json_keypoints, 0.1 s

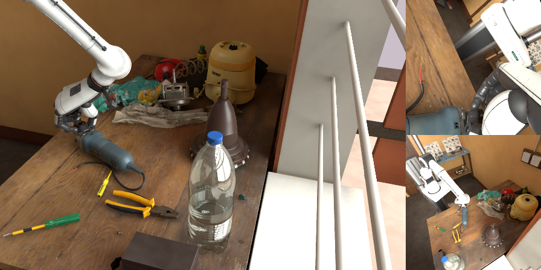R 483 57 825, -3 28 -96, -100 -6 1, 0, tips 24 56 154, 26 77 157, 9 61 104, -14 57 92, -30 55 83. Base. Camera 711 -999 1511, 14 81 -56, 99 -15 3
{"arm": {"points": [486.4, 23.1, 940.2, 493.0, 57.3, 824.9, 473.0, 56.1, 825.2], "thumb": [24.3, 55.5, 154.4], "index": [26.2, 77.2, 156.8], "middle": [9.4, 61.4, 104.1], "ring": [-13.8, 57.2, 92.3], "little": [-30.1, 55.4, 83.4]}, "base": [0.0, 0.0, 0.000]}

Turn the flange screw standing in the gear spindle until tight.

{"arm": {"points": [475.4, 22.8, 941.5, 493.5, 53.3, 826.4, 474.2, 58.6, 826.5], "thumb": [25.2, 60.8, 151.7], "index": [27.0, 71.5, 153.7], "middle": [9.3, 60.8, 99.3], "ring": [-13.8, 57.2, 88.3], "little": [-29.2, 56.5, 79.6]}, "base": [0.1, 0.1, 0.000]}
